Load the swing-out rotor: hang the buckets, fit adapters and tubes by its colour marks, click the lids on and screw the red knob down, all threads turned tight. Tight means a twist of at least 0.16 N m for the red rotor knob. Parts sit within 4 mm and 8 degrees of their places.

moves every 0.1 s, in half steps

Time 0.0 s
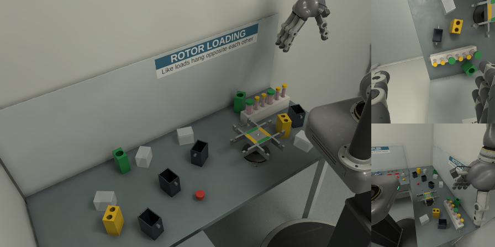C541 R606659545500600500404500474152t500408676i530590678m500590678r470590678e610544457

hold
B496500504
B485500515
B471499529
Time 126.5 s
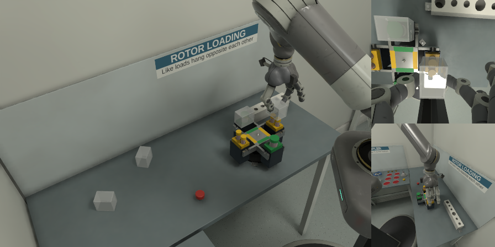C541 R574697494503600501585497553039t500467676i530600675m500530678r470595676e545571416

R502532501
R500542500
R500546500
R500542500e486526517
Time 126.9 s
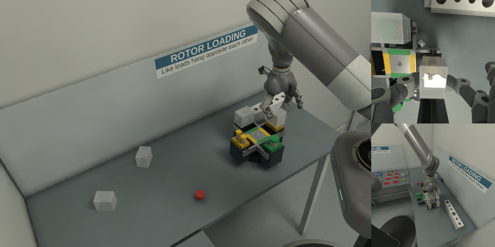C541 R574706494503600501585497553039t500467676i530600675m500530678r470595676e543576420

R500534500e488522514
R501524498e492514510
R500516500
R500512500
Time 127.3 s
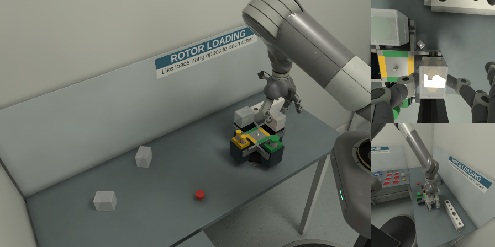C541 R574711494502600501585497553039t500467675i530600675m500530677r470595676e541579423

R500516500
R500518500
R500520500
hold
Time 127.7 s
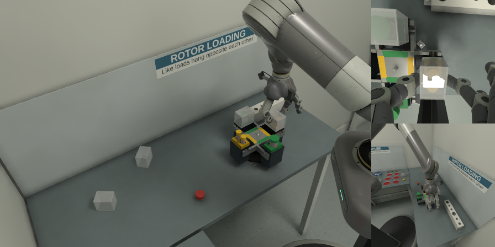C541 R574711494502600501585497553039t500468675i530600675m500530677r470595676e542579423

hold
hold
R500508500
R500500500t500518495m500472491
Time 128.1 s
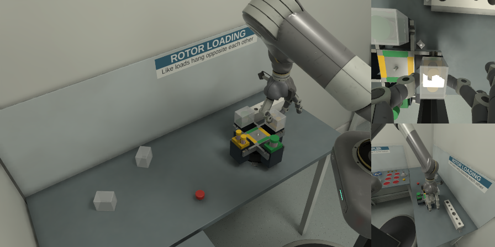C541 R574711494502600501585497553039t500468675i530600675m500530678r470595676e542579423

R500500500t500506499m500490498
Rt500499500m500501500
Rt500498500m500502500
Rt500497500m500502500
Rt500497500m500503500
R500500500t500497500
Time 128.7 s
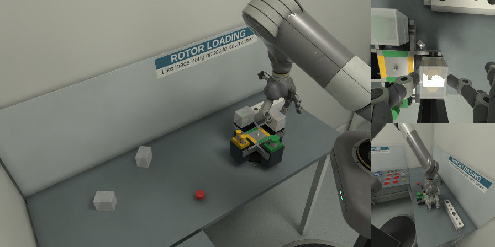C541 R574711494503600501585497553047t500464676i530600675m500534678r470595676e542579423

hold
Ri500507496r500508496
Ri500514491m500501500r500517491
R500494500t500497500i500515491m500503500r500520488
R498470499i500514490r500519487
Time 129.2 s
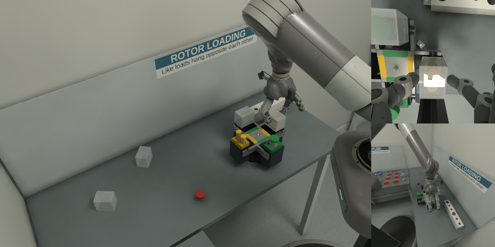C541 R574711494503600501585497553050t500462676i530611668m500536678r470609669e542579422

R491442495i500512490r500512491
R466424486500498500500i500510492r500510492
R436426472500496500500i500507494
R410460460502492501500
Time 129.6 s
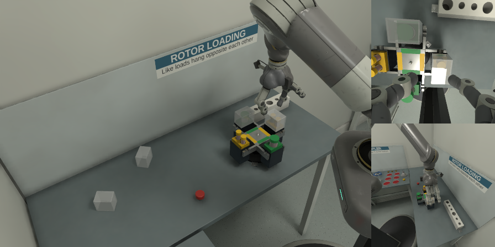C541 R566696490502600502584497554054t500460675i530624658m500538678r470623659e544571410

R393494453504486502500r500502498
R385512451504482502500i500503497e477510433
R384518450503480504500e479514438
R386520449504478505500e484514446
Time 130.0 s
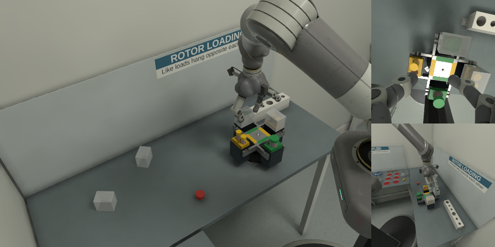C541 R545696481501600505578497562054t500460675i530622660m500538678r470624657e539572395

R390518451504476505500e487512449
R387516452503476506500e488514455
R387518452503478506500
R388518450503478506500
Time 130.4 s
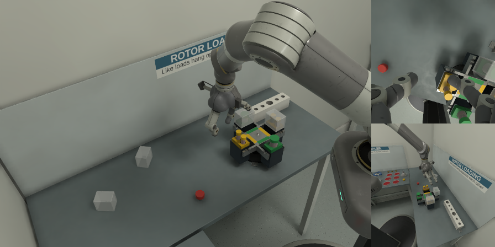C541 R517701469496600508564497577055t500460675i530623659m500538678r470625657e536576384

R388516450503476506500
R388518450503476506500
R389518453505478507500
R389518453505478507500
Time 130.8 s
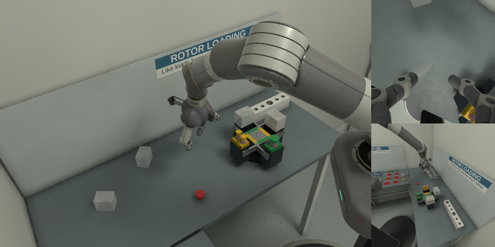C541 R491705458490599510550496587055t500460675i530623659m500538678r470625657e533581377

R390516451502476508500
R388516450502476508500e479536484
R388516455502478508500
R387518452502478508500
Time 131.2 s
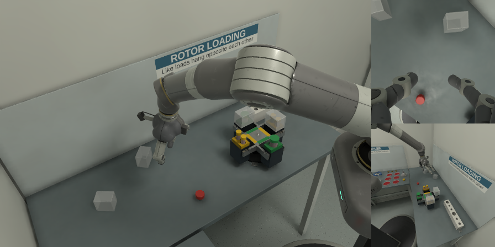C541 R466709447484598509533497594055t500460675i530623659m500538678r470625657e528589373

R389518453502476508500
R389518453501476507500
R390516456501478507500
R388518455501480507500
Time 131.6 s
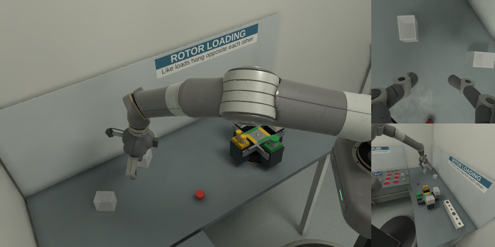C541 R441713436479598507516497599055t500460675i530623659m500538678r470625657e523600374

R390518456501484507500
R397520460501488507500e477574517
R404522463501490507500e479580522
R430534473500494504500
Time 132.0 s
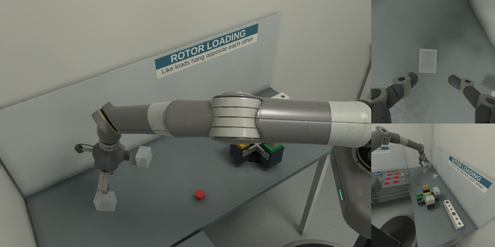C541 R418717426475597505506496600055t500460675i530623659m500538678r470625657e517618378

R461548488
R485538499
R496516503
hold
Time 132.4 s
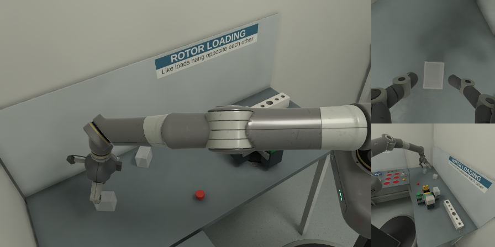C541 R413725424475597505505497600055t500460675i530623659m500538678r470625657e516627382

hold
hold
hold
R501516503500502500500
